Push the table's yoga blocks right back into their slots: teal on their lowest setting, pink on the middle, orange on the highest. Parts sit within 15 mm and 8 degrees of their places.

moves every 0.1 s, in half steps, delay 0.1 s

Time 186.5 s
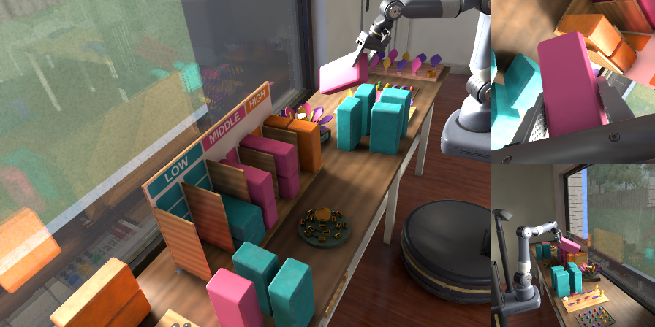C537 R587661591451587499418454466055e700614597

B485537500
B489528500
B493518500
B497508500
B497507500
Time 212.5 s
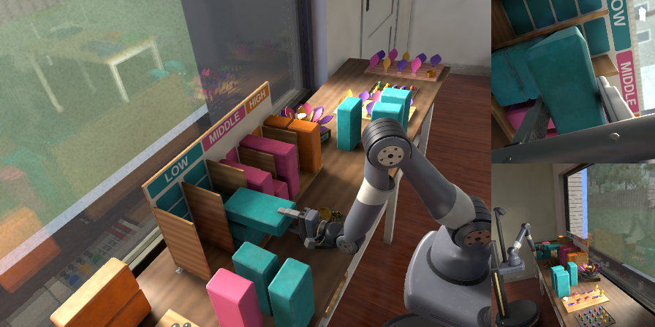C537 R491719463417506555496400504054e561635430

R432506548
R434506545
R440508541
R455508533
R473506520
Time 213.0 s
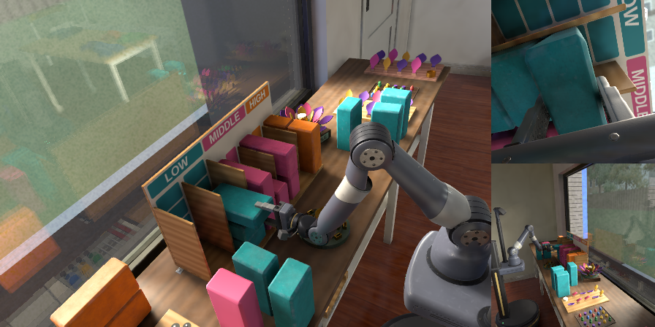C537 R474722474417506556496400504054e556641436

R489506510500500500540
R499502503500500500540
R502500499500500500540
R504498499500500500533
hold
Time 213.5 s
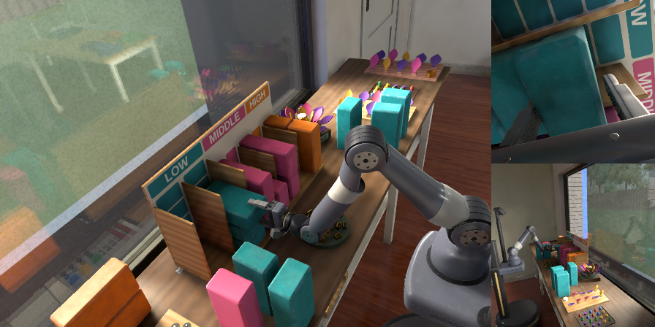C537 R470723477417506556496400504076e554643437

hold
hold
hold
R504500501
R516498492
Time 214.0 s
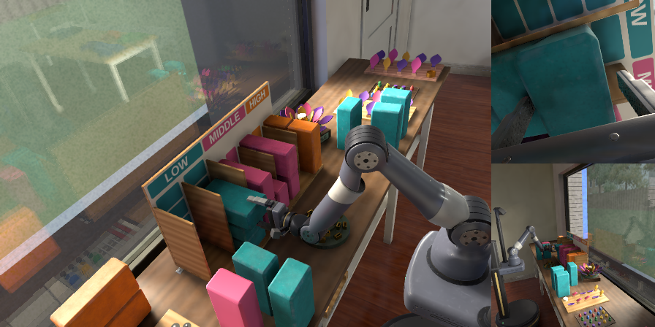C537 R470723477417506556495400504100e554643437

R530498483
R542498474
R544494474
R529476481
R509460495
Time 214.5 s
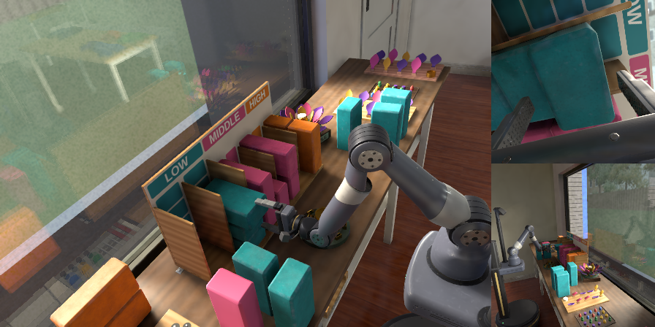C537 R478723471417506555495400504100e557639434

R492458507
R482468515
R477480519
R477494519
R476500517
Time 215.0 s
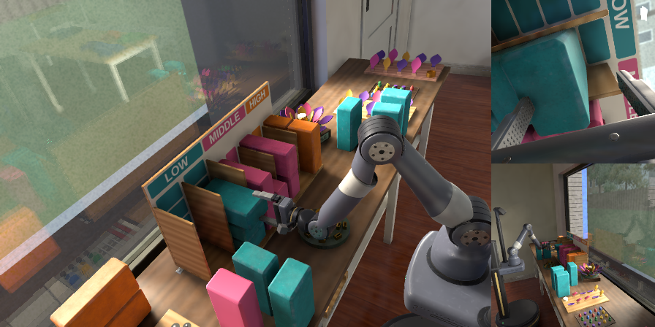C537 R475714474417506556495400504100e561636434

R476498517
R480498516
R488500513
hold
R501498502
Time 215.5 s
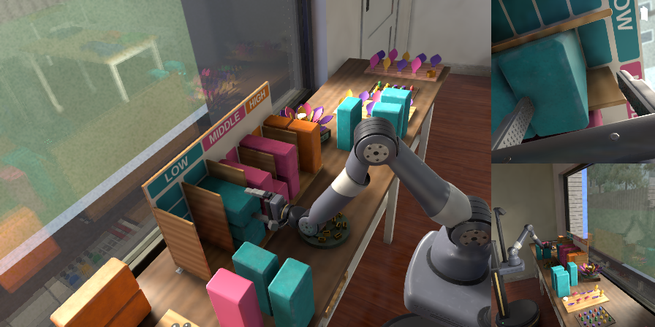C537 R469715478417506556495400504100e559638436

hold
hold
R516490490
R530480478
R544464458492504503500
R550452444485508505505
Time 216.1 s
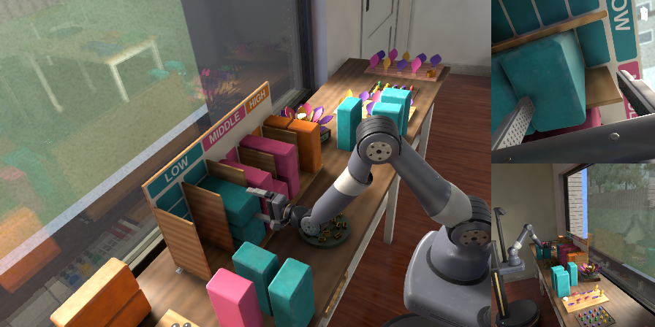C537 R473712474417506556496400505100e564633433

R537452438479514508500
R517460443473518508500
R502468446469518507500
R493472451469516507500
R489476453469516507500
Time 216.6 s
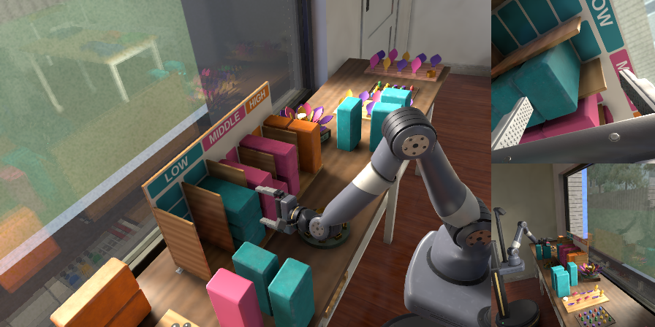C537 R479702460424514563503403526105e574625423

R489478453469518507500
R489482453469518507500
R487484454468516505500
R488490455468516505500
R487494454468516505500
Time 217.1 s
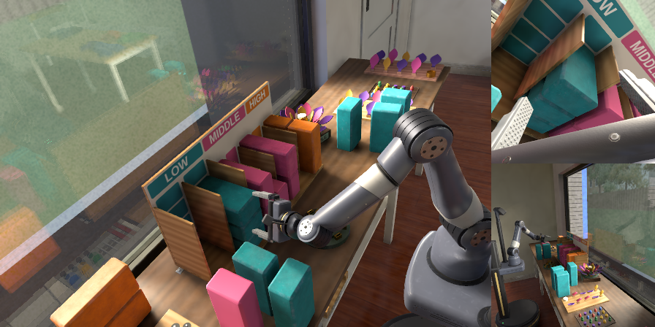C537 R475696446433530568515416552105e578624416

R489502453467516503500
R489506451467516502500
R489508451467516502500
R489510451467514503500
R488512449467514502500
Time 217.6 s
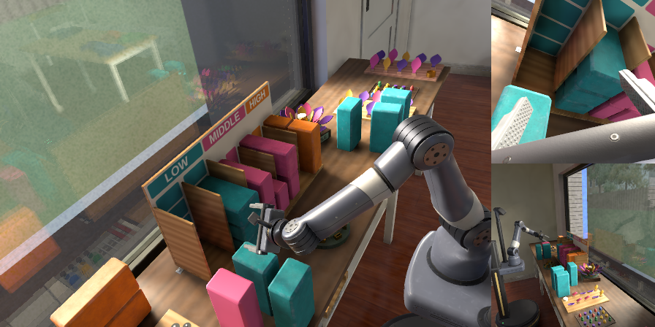C537 R471697431443551564528439574105e575625411

R487512447468514501500
R487512447468514501500
R490512448467514502500
R489512447466514500500
R489512447466514500500
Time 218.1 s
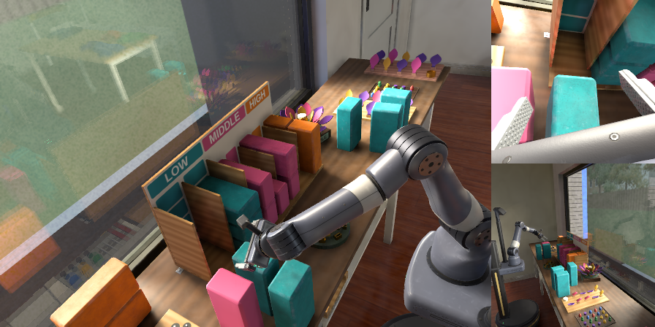C537 R467701417450567554538462584105e572628408

R488512445466514500500
R488510445468514501500
R486510445468514501500
R488508449468514499500
R492506460474510499500
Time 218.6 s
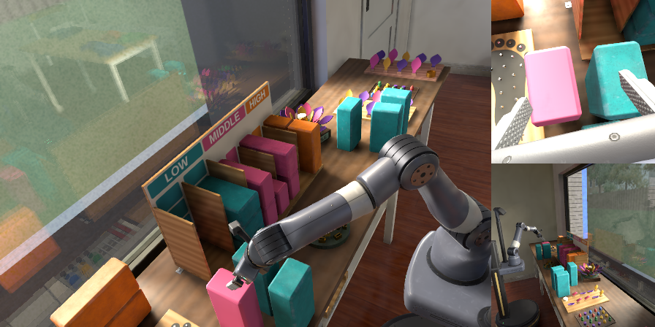C537 R464704402456582537550488586105e567632406

R495504474484506502500
R500502487492504501500
hold
hold
hold
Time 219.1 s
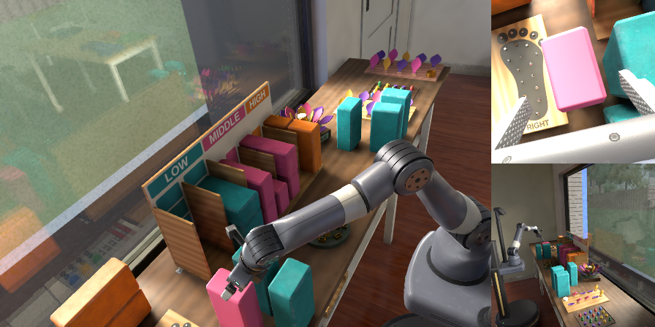C537 R462705395458587527555500584105e564634405

hold
hold
R503498503
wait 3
R498514505
R492534507500498500500
R486548509
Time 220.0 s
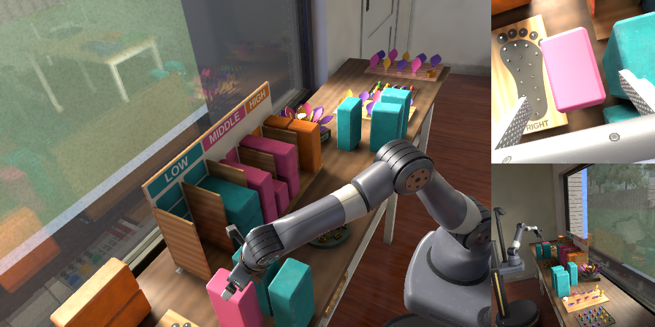C537 R461708396458587527555500584105e563635405

R483554512
R483554512
R483546512501500502495
R488530509
R494518506
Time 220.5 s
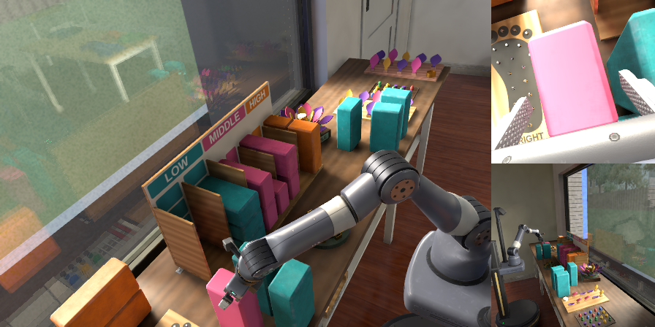C537 R457721398458586527554500584103e557640405

R499506504498500501500
hold
R503498501
R502498499500500500460
R503498501500500500460
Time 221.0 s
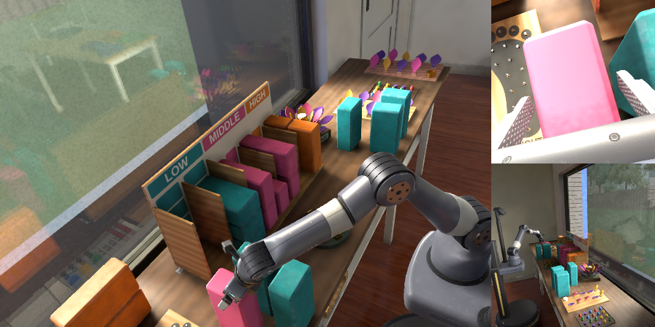C537 R456723399458587527554501584100e556641405

R503498501500500500460
R503498501500500500467
hold
hold
hold
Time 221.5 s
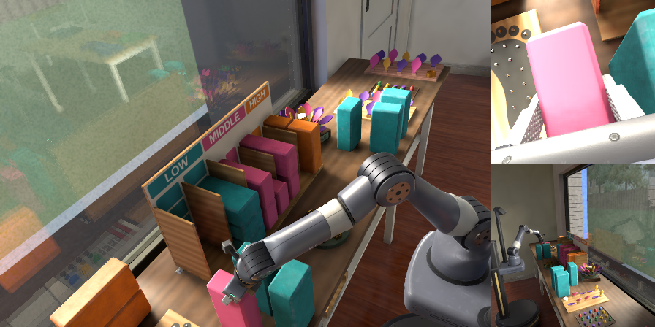C537 R456723399458587527554500584058e556641405

hold
R503496501
R503480501500500500497
R502458499
R499426498503496503500
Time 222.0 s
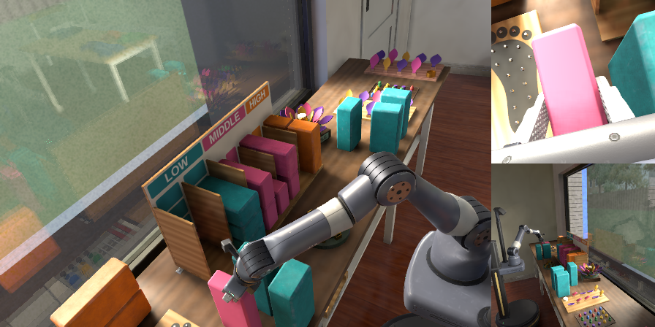C537 R456721399458587527554500584054e557641405

R498400494506492506500
R497388491510490509500
R495386487512486510500
R495390485516482513500
R496390484518482515500
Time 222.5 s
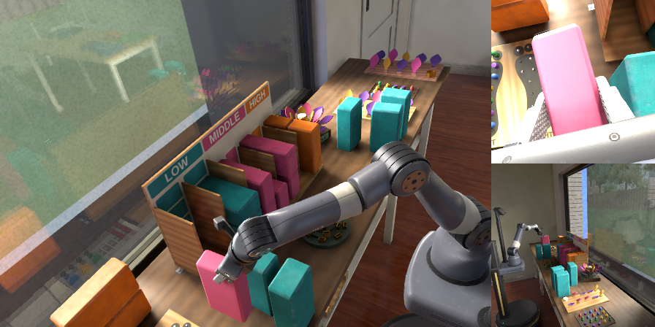C537 R454693396449581529546496589054e563635405

R500390487523480515500
R504394492524478515500
R509404501526478512500
R514416510529480511500
R519434523532482507500
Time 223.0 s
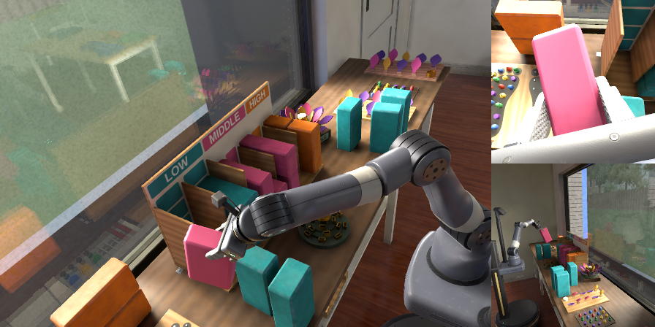C537 R455665394433566535529480594054e572629405

R524448532533482503500
R529466538532484501500
R531478544533484498500
R532488548533486497500
R536494553535488496500
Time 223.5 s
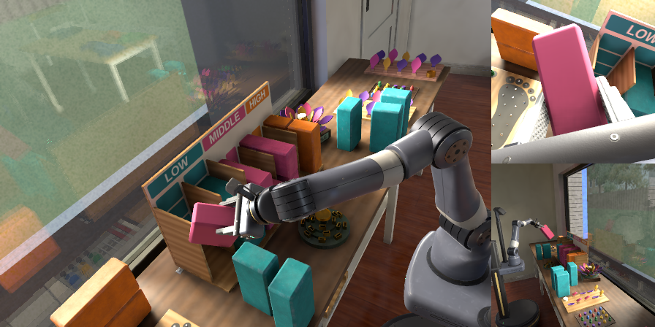C537 R463655405426551543513448585054e585621410

R537502555534488494500
R538506557533488492500
R540510558533488492500
R541514560535490491500
R542516562535490491500
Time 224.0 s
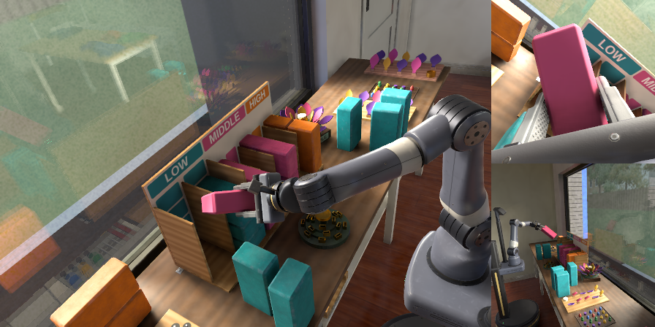C537 R471657419424542549502425566054e594617415

R543518561533490490500
R545518560533490490500
R543520561535490490500
R545520560534490488500
R545522560534490488500
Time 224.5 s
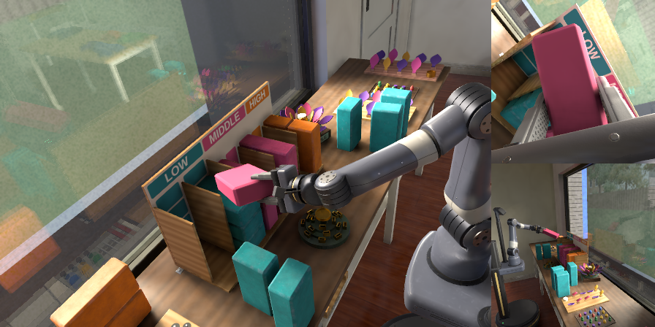C537 R484663437422531554487407535054e607614420

R546522558532490488500
R547522559533490486500
R548520557533490486500
R548522557533490486500
R550522554531492485500
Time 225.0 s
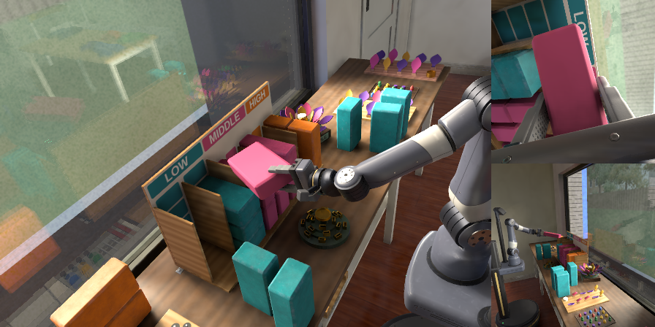C537 R495669452420525555474404505054e615613422

R550520554532492484500
R549520552532492484500
R550522550532492482500
R549522546531492480500
R548520544531494480500
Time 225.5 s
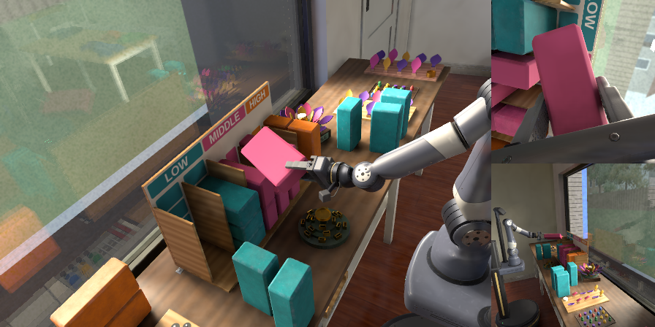C537 R509676467419521555458414471054e623613422

R546522545530494478500
R545522541529494479500
R545524541529494479500
R542524538528492477500
R540528539527492475500
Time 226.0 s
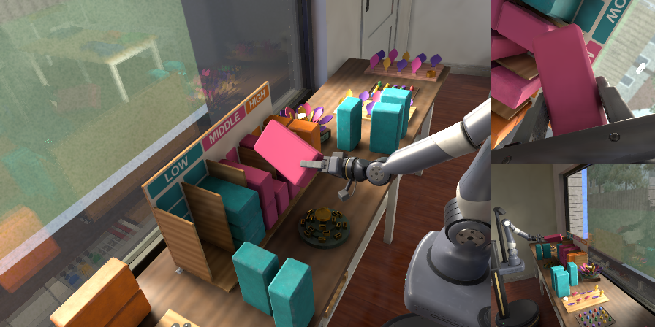C537 R520682477420522555446433449054e626613420

R539532537527494475500
R534536535525492474500
R531540533522492473500
R529544534521492471500
R525550533521490469500
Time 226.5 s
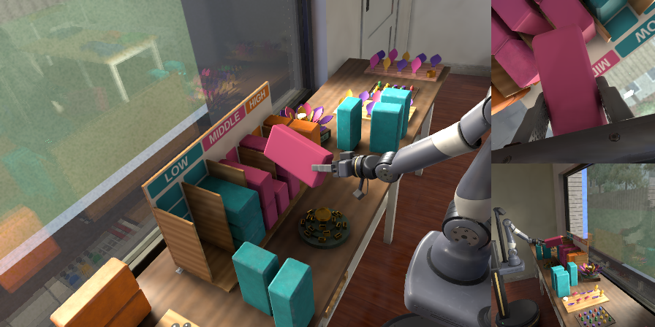C537 R531693487422531555437465430054e622613421

R521560533516488469500
R516566532514488469500
R511568530512486470500
R508566527511484471500
R503552520507488478500
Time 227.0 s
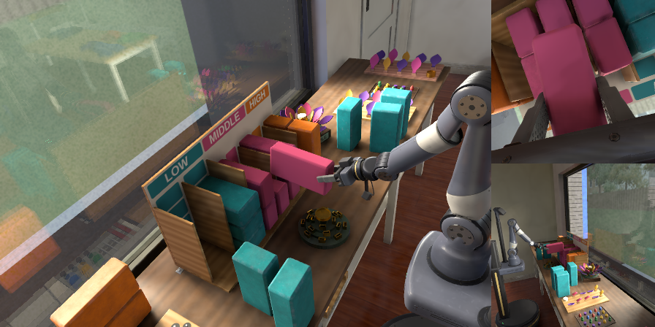C537 R534709495426545551440492420054e612614430

R502534512503492486500
R502514506
R501502502502500499500
hold
hold
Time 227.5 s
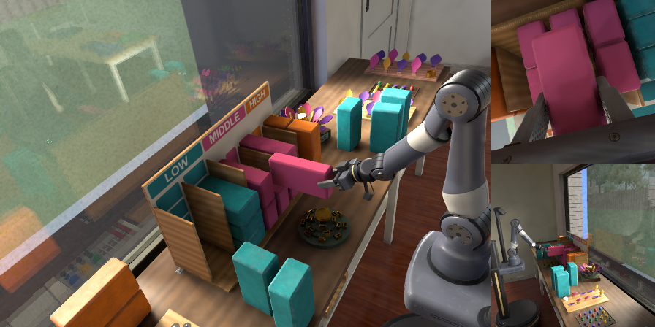C537 R534716498428550548444500417054e607615437

R502498499
hold
hold
R501498497
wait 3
R492504507
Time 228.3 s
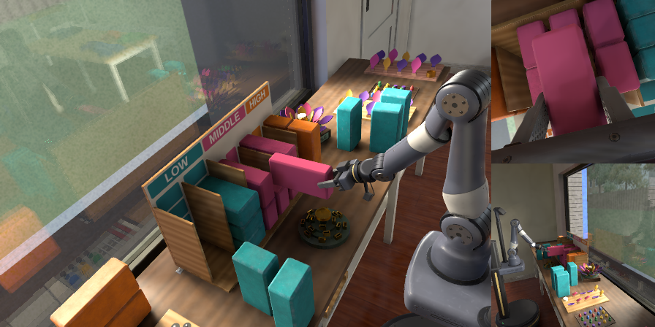C537 R534716497428550548444500417054e607615437

R482508515
R476512522
R471512525
R465508526
R458506530
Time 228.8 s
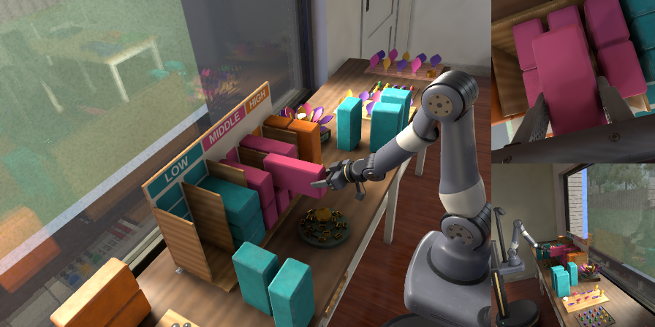C537 R527719503428550548444500417054e600618444

R444506539
R434506545
R429506549
R429506549
R437508542
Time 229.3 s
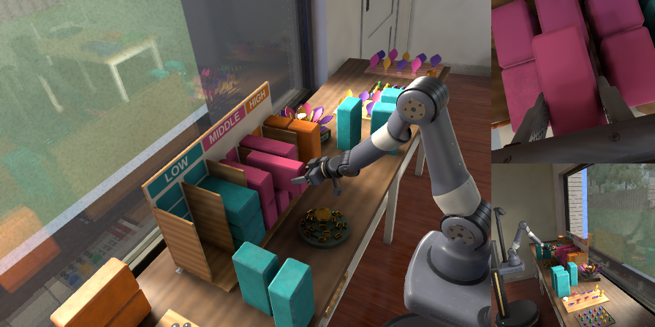C537 R510721514428550548444500417054e590623451

R451508535503498501500
R471508521
R489506510501500502531
R497502503
hold
